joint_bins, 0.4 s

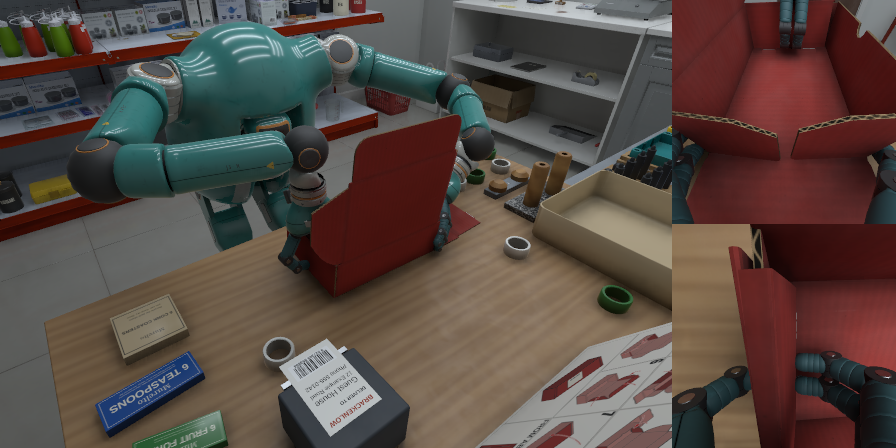R joints 103 57 -66 103 88 -92 -22, 512 -123 826, 1 1 -100, -1 100 1, 17, tips 0 -18 129, 12 17 130, -12 16 130. L joints 70 69 -45 100 123 -54 26, 516 106 823, 0 -83 -56, -100 -1 0, 126, tips 0 91 135, 12 -91 136, -12 -86 139. Torso joints 366. Base. Camera 1023 -424 1335, -67 47 -58, 58 82 -2

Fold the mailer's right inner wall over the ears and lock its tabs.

129 128 129 128 129 127 128 0 128 129 128 128 127 128 128 126 128 128 128 128 128 128 128 128 255 128 128 128 128 128 128 128 128 128 128 128 128 128
